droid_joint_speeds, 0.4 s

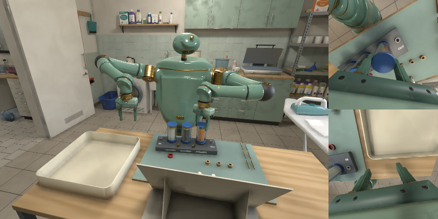R joints 129 56 -126 121 126 -88 75, 408 -265 1048, 3 -1 -100, 16 -99 1, 70. L joints 93 43 -90 132 122 -109 -97, 344 147 1012, 1 0 -100, 65 76 0, 57. Torso joints 354. Base. Camera 1211 116 1479, -90 -19 -40, -21 98 0

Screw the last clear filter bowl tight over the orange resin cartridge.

[0.00, -0.01, 0.00, 0.00, 0.00, 0.00, 0.00, 0.36, -0.31, 0.00, 0.32, 0.02, 0.07, -0.33, -2.05, 0.53, 0.000, 0.000, 0.000, 0.000]
